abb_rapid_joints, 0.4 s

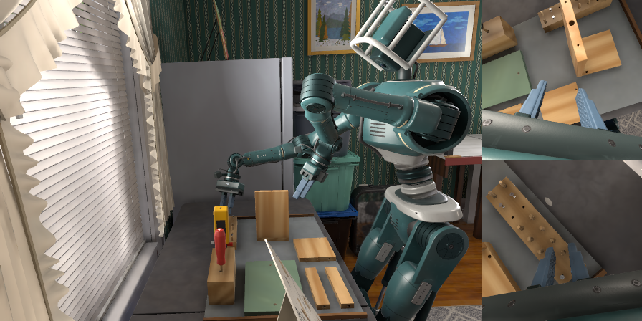R joints 51 24 -44 50 -113 67 129, 627 -206 827, 24 39 -89, 86 -51 0, 22. L joints 107 1 -121 122 60 -70 96, 356 -21 947, 49 -4 -87, -51 -82 -25, 48. Torso joints 445. Base. Camera 555 1122 1351, 0 -97 -23, -100 1 -4
T_ROB_R: MoveAbsJ [51.2,23.6,-44.2,49.6,-112.9,67.2,128.9], vmax, fine, tool0;
T_ROB_R: g_MoveTo 21.6;
T_ROB_L: MoveAbsJ [107.0,0.5,-121.2,122.3,60.1,-69.8,95.8], vmax, fine, tool0;
T_ROB_L: g_MoveTo 47.6;
Set_torso [445.0];
Set_base [0.0,0.0,0.0];

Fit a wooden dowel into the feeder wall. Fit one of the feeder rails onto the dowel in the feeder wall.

T_ROB_R: MoveAbsJ [51.3,23.6,-44.2,49.7,-112.9,67.3,129.0], vmax, fine, tool0;
T_ROB_L: MoveAbsJ [106.6,8.6,-131.5,119.1,73.1,-59.9,56.9], vmax, fine, tool0;
Set_torso [443.9];
Set_base [-0.1,-0.1,0.0];
